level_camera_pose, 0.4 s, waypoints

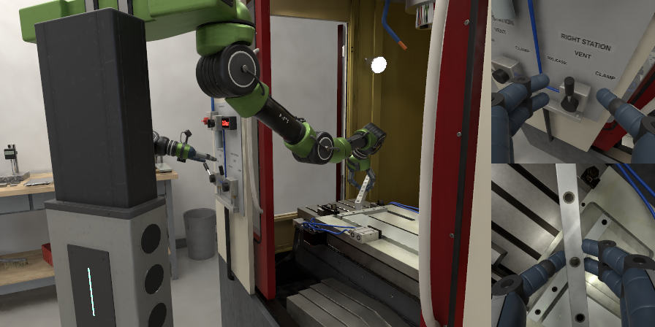R 477 314 1281, 29 93 24, 88 -16 -44, 12, tips 0 -14 144, 12 16 146, -12 16 146. L -159 172 1276, 70 34 63, 67 0 -74, 51, tips 0 35 145, 12 -34 147, -12 -34 147. Camera 422, -1 15 99, 100 3 0
R619579570529593524588484456012t500500500i500500500m500500500 L460543569570534563567500426051t500500500i500500500m500500500

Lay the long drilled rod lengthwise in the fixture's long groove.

R634585537520592533596475511000t500530482i500473487m500473486 L460543569570534563567500426052
